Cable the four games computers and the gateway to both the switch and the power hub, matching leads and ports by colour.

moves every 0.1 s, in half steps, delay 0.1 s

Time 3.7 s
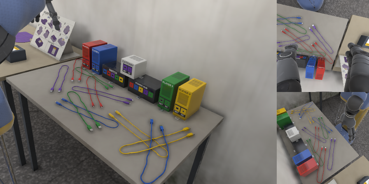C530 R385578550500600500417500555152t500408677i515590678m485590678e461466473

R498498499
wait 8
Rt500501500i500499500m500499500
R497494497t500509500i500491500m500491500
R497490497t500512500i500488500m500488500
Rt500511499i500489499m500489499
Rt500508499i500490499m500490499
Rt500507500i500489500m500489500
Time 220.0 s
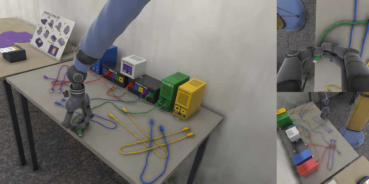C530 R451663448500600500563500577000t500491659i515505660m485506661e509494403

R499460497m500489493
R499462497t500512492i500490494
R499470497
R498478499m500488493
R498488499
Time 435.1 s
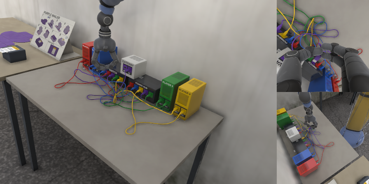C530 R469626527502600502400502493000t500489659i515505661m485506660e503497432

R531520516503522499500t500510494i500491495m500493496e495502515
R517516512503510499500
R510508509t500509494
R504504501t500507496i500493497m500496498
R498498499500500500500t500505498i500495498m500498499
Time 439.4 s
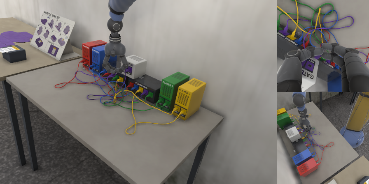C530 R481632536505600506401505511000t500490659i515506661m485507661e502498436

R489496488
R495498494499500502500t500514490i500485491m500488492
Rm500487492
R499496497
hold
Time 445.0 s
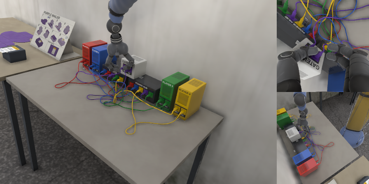C530 R489631544517596520402517502023t500476659i515522660m485521660e502498434

R497494497
hold
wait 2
R497492497t500492500i500509500m500509501
R494486494t500487501i500514501m500514502
R488474486497500501500t500488501
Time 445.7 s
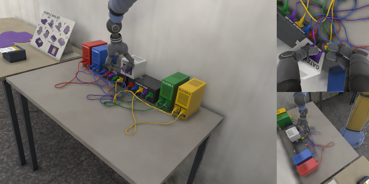C530 R488631544517596520402517502025t500475659i515523660m485523660e502498433

R482464478494500505500i500507501
R470456461492500506500
R464454442489502509500
R464460422489500509500
R470466407489500509500
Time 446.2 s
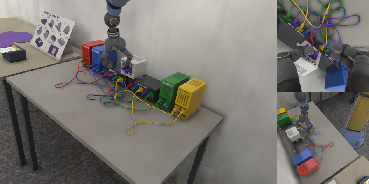C530 R483622536514598515401514502049t500463660i515535661m485535662e504495428

R484476392491500508500
R496484386492500506500
R505488382494500506500
R507490383494500506500
R505492384494500505500
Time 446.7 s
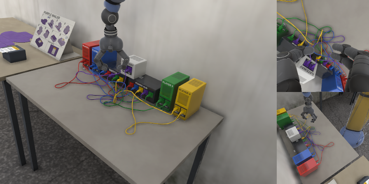C530 R480617509508599509400508501049t500463660i515535661m485535662e508490408

R501494383494500505500
R499496382494500506500e503484403
R499496382494500506500e498488405
R499496384494500505500e494486406
R499496384494500505500e490474411
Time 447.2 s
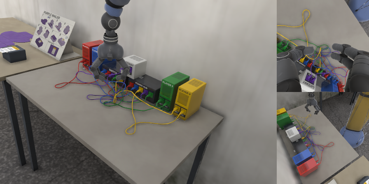C530 R480617479503600505400503500049t500463660i515535661m485535662e509485383

R497498394494500505500e488478417
R497496409494500505500e488478431
R498496434e490486446
R499498458
R498498480
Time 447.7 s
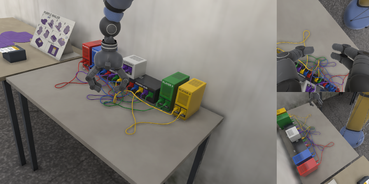C530 R480616455500600501400500500049t500463660i515535661m485535662e506479362

hold
hold
hold
hold
hold
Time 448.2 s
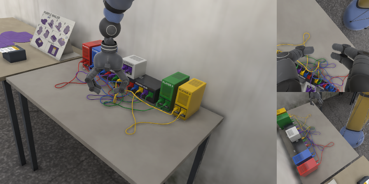C530 R480616452500600500400500500049t500463660i515535661m485535662e506478360

R498498499
R498500499
hold
hold
hold
hold
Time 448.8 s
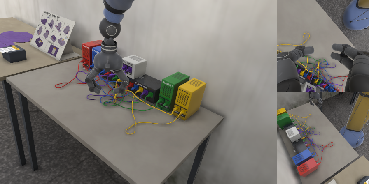C530 R480617452500600500400500500049t500463660i515535661m485535662e506478361

hold
hold
hold
hold
hold
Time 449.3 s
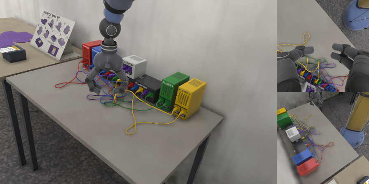C530 R480617452500600500400500500049t500463660i515535661m485535662e506478361

done
